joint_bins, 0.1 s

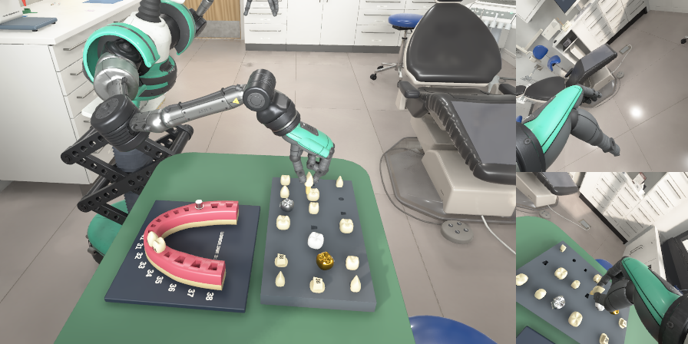R joints 77 70 -33 71 79 -76 -15, 615 -527 144, 0 -1 -100, 99 15 0, 3, tips 14 33 124, 16 57 126, 7 45 63, -10 42 56, -21 42 51. L joints 8 76 60 118 87 -105 16, 408 435 278, 0 0 -100, -100 0 0, 96, tips 15 12 123, 21 -106 124, 4 -106 125, -13 -107 122, -28 -104 102. Torso joints 114. Base. Camera 584 -1186 584, -10 83 -55, 99 11 -1

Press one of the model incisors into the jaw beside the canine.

109 149 133 138 151 136 120 0 128 128 128 128 128 128 128 128 128 128 128 128 128 128 128 128 128 128 128 128 128 128 255 128 128 128 128 128 128 128 128 128 128 128 128 128 128 128 128 128 128 128
